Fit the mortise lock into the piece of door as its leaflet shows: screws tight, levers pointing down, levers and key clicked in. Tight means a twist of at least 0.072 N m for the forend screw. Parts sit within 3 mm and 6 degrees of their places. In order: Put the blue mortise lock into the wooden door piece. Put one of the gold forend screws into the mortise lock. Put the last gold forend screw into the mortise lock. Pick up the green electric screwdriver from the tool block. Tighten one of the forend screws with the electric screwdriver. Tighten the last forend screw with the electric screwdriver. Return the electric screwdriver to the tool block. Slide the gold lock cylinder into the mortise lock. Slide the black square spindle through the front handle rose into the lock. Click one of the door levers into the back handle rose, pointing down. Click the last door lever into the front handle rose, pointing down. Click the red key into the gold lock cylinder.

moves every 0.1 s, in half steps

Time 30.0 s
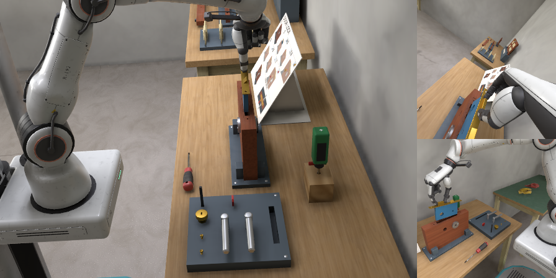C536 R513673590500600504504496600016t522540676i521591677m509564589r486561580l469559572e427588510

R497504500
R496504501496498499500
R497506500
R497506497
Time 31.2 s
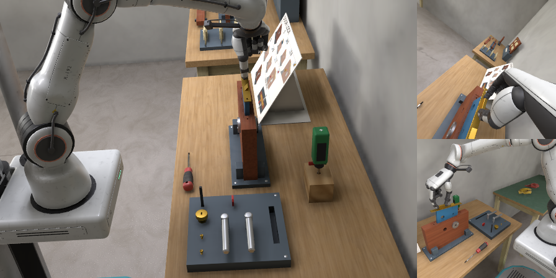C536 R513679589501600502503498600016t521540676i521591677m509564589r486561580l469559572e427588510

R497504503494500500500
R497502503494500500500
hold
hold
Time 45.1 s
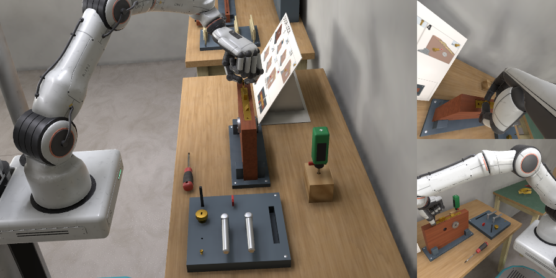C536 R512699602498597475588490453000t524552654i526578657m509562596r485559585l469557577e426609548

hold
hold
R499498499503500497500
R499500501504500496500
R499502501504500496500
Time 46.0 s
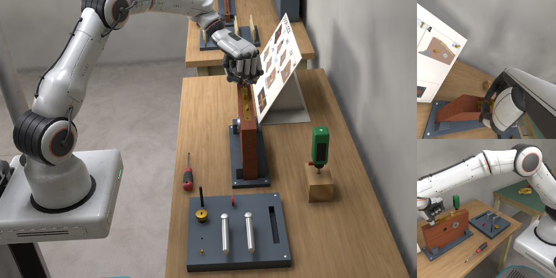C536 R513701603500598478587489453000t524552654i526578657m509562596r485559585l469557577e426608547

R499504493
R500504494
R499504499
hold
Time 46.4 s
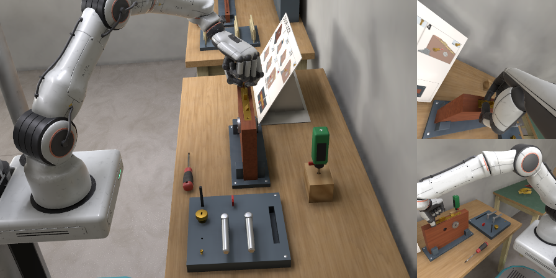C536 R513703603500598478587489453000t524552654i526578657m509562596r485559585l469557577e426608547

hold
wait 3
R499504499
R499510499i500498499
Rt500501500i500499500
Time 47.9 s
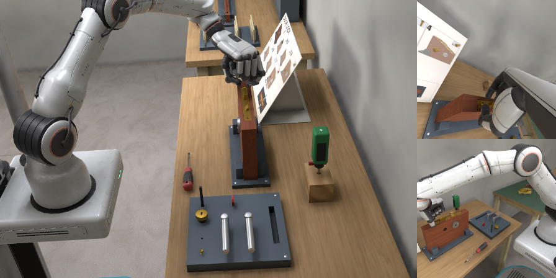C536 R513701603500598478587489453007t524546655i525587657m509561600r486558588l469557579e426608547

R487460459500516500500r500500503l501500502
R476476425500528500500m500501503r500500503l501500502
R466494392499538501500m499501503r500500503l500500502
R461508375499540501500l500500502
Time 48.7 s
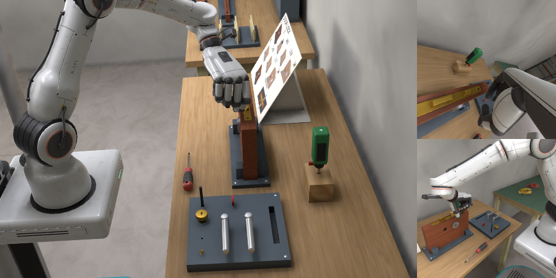C536 R500701561490598482557490418007t524546655i525587657m508561605r486557593l469556583e422593529

R462532374497534503500r500500501l501499501
R464536373497534503500
R465536374497534503500
R467538375497534503500
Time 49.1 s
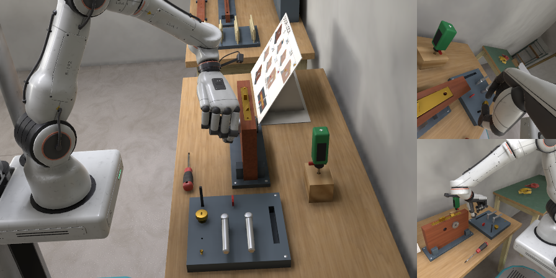C536 R493708538485598484538491408007t524546655i525587657m508561605r486557594l470555584e421588519

R465540377499534501500
R465542377497534500500
R465544374496534501500
R467544375497534503500
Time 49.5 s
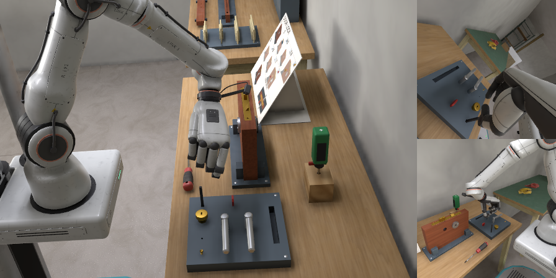C536 R485718509480597489511491401007t524546655i525587657m508561605r486557594l470555584e424587511

R468546377499534501500
R468548377499534501500
R468552380497536500500
R472556387497540500500
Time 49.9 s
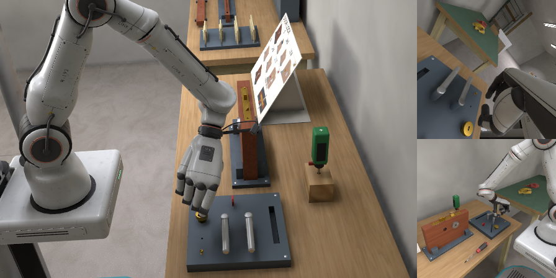C536 R478728483477597495485491402007t524546655i525587657m508561605r486557594l470555584e430588503

R475558401496540501500
R483552435496532501500
R490546467497520500500
R497534489497510500500
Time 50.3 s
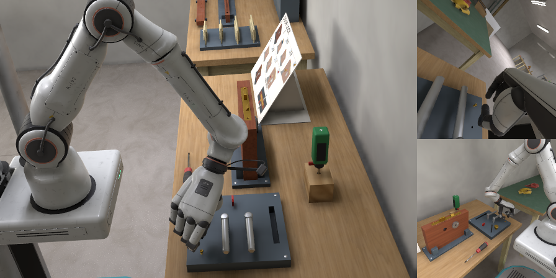C536 R475740469475597500462490408007t524546655i525587657m508561605r486557594l470555584e441594496

R497522497
R499510499
hold
hold
hold
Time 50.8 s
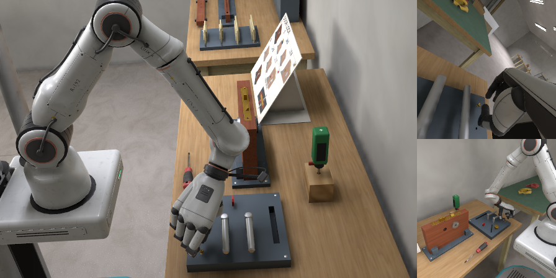C536 R475743468475597499461489409007t524546655i525587657m508561605r486557594l470555584e444596496

hold
hold
hold
R499500501
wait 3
R500516503
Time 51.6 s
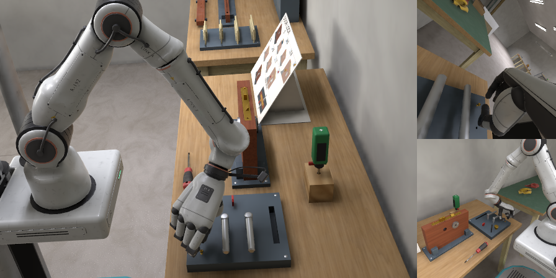C536 R475743468475597499461489409007t524546655i525587657m508561605r486557594l470555584e444596496

R501534504501498499500t500503500i500497500
R500536503t500505500i500495500
R500526500i500494500
R500512500t500503500i500494499
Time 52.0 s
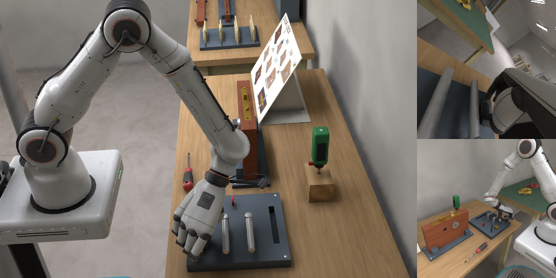C536 R475750469475597500461490408001t524550655i525583657m509561605r486557594l470555584e448600497

R499504499500500500500t500503500i501494499
Ri501494499
Rt500503500i500498500
R497500500t501500499i500499499r500500499
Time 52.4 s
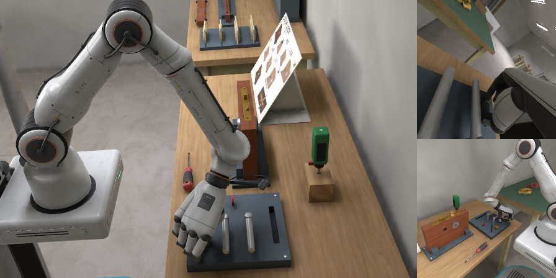C536 R475750469475597500461490408000t524552655i526579657m509561604r486557594l470555584e449601497

Rt501501498i500498498m500500497r500500496l500501497
Rt501501499m500500495l501500496
R499496499t500502499i500496499r500500496l501501496
R499484499m500500495r500500496l501501496
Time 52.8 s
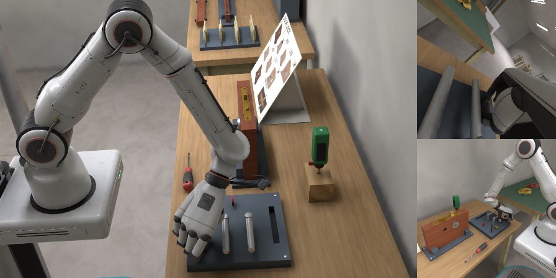C536 R475751469475597500461490408000t525552654i526579656m509562601r486557591l470556581e449601497

R499474499m500500496r500500496
R499472499m500500496r500501496l500501497
R499472501500498500500m500501497r500501497l500501498
R503468514500486500500
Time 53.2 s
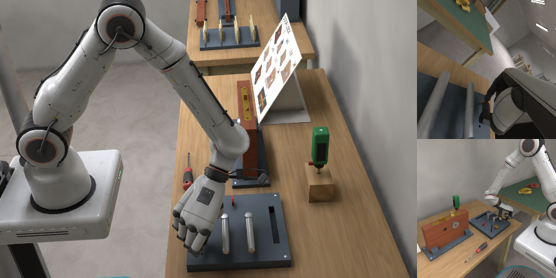C536 R475745469475597500462490408000t524552654i526578657m509562595r486558585l470558577e445597497

R510458530500474500500r499502498
R517442554500464500500
R524430575500460500500
R529426586500458500500
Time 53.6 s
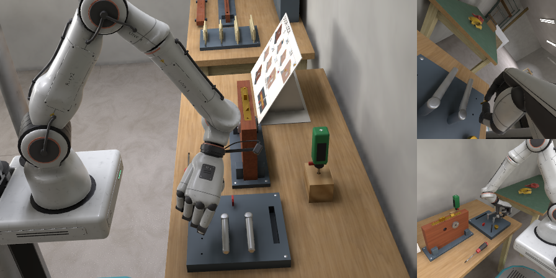C536 R479733480477597493486490402000t524552654i526578657m509563595r485559584l469558576e434590503

R531428591500460500500
R534430593501460501500
R534434596501460501500
R536438596501460501500
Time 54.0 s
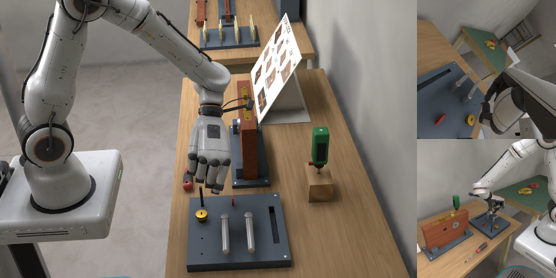C536 R486718500479597486516489402000t524552654i526578657m509563595r485559584l469558576e423586508

R538440598501460501500
R539442599503460500500
R541446601501458499500
R542450602503456500500
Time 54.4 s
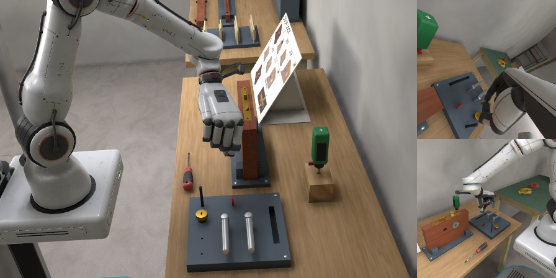C536 R495705522484597480546489412000t524552654i526578657m509563595r485559584l469558576e418585513

R543454603503456500500
R545458605503452500500
R548466605503450500500
R546480598503450500500
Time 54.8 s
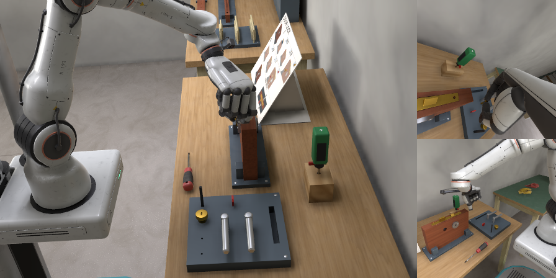C536 R505696544491597476573490433000t524552654i526578657m509563595r485559584l469558576e417586518

R542492588503452497500
R529508561503466497500
R518518533504484499500
R508520511
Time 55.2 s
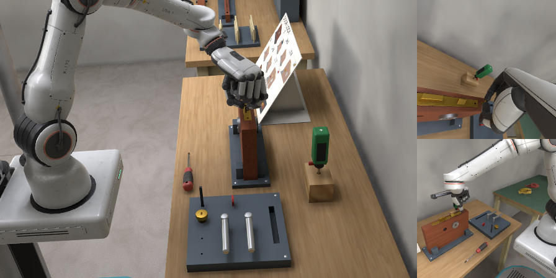C536 R512697558497597474588490453000t524552654i526578657m509563595r485559584l469558576e418588522

R503516500
R500508497
hold
hold
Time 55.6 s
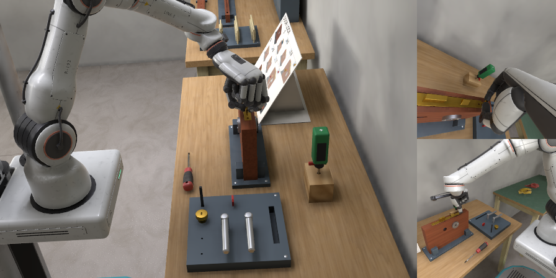C536 R513699559498597475588490453000t524552654i526578657m509563595r485559584l469558576e419588522

hold
hold
hold
R497498497
R499498496
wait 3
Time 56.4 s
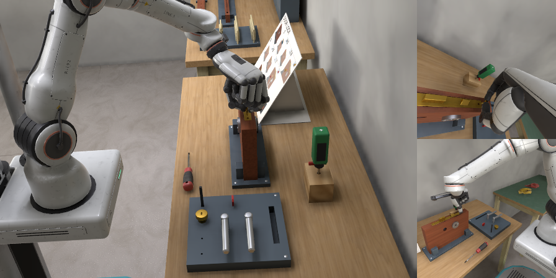C536 R513699558498597476588490453000t524552654i526578657m509563595r485559584l469558576e419588522

R499502499500500497500
R499506501499500496500
R499508501
R499506499
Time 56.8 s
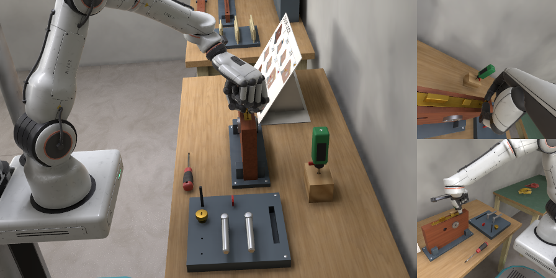C536 R513701559500597475587488453000t524552654i526578657m509563595r485559584l469558576e419589523

R499506496
R499504493
R499504496
R499504499
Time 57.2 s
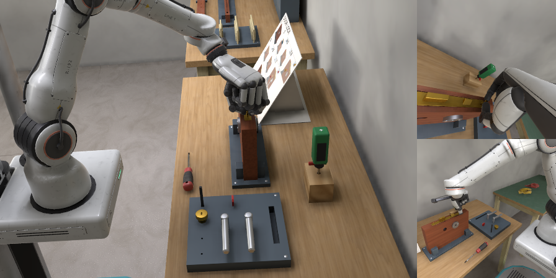C536 R513702558500597475587488453000t524552654i526578657m509563595r485559584l469558576e420589523

hold
hold
hold
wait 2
R497506497
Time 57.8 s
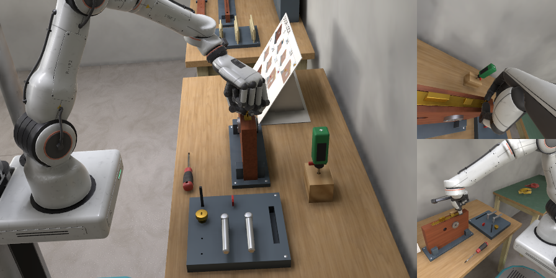C536 R513703559500597475587488453000t524552654i526578657m509563595r485559584l469558576e420589523

R497512497t500502500i500498499
Rt500501500i500499500
R499498499t500499500i500501500
Rt500499500
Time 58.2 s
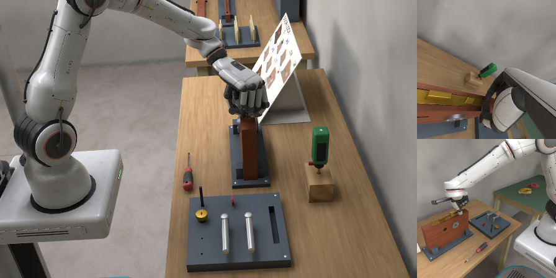C536 R513704559500597475587488453000t524551654i526579657m509563595r485559584l469558576e420589524

Rt500498500i500502500
Rt500497500i499503500
R500494497t500494500i499507500m500500502r500499502l500499501
R503474494t500496500m500500503l500499502
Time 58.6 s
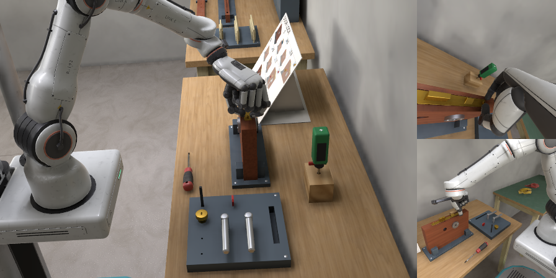C536 R513703558500597475587488453005t524547654i525584657m509563596r486559585l469557577e420589524

R509458492t500499500m500500503r500501505l500500504
R521464487m500500503r500501505l500501504
R531484483m500500503l501500502
R523496486m500500503r500500503l500500502
